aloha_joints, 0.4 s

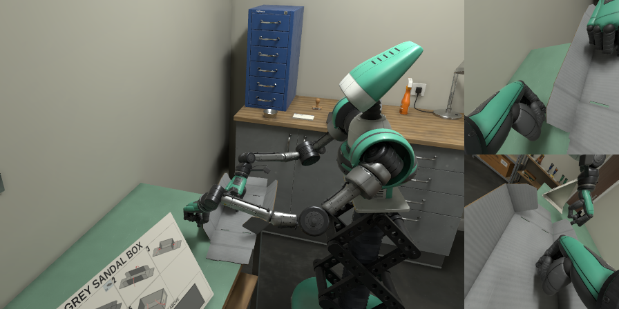R joints 38 21 -37 87 62 -65 -41, 515 -11 15, 5 12 -99, 32 94 13, 0, tips 21 44 80, 17 48 124, 6 43 74, -10 40 66, -22 39 60. L joints 51 24 -28 65 59 -66 -36, 647 177 59, 6 -4 -100, -69 72 -7, 0, tips 21 -44 80, 17 -47 124, 7 -43 75, -10 -41 66, -22 -39 60. Torso joints 263. Base. Camera 438 1374 926, 7 -90 -43, -100 -8 2
[0.897, 0.414, -0.483, 1.136, 1.030, -1.153, -0.636, 0.00, 0.021, -0.044, 0.080, 0.017, -0.047, 0.124, 0.007, -0.043, 0.075, -0.010, -0.041, 0.066, -0.022, -0.039, 0.060, 0.656, 0.358, -0.653, 1.514, 1.081, -1.143, -0.712, 0.00, 0.021, 0.044, 0.080, 0.017, 0.048, 0.124, 0.006, 0.043, 0.074, -0.010, 0.040, 0.066, -0.022, 0.039, 0.060, 0.263, 0.000, 0.000, 0.000]

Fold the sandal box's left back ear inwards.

[0.701, 0.526, -0.440, 1.475, 1.024, -1.170, -0.493, 0.00, 0.021, -0.044, 0.081, 0.017, -0.048, 0.125, 0.007, -0.043, 0.075, -0.009, -0.040, 0.067, -0.022, -0.039, 0.060, 0.648, 0.360, -0.662, 1.498, 1.074, -1.143, -0.721, 0.00, 0.021, 0.044, 0.081, 0.017, 0.049, 0.124, 0.006, 0.043, 0.075, -0.010, 0.040, 0.066, -0.022, 0.039, 0.060, 0.262, 0.000, 0.000, 0.000]
